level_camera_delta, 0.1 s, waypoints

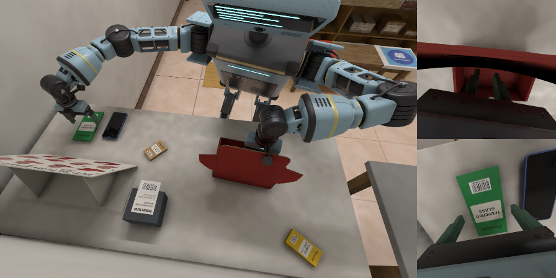R -558 725 542, 0 100 -1, 100 0 -7, 104. L 182 643 313, -3 100 -9, -94 0 34, 30. Base. Camera 770, 1 85 53, 100 -1 0

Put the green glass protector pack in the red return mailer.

R500526501499499500501 L500500501 B500500500
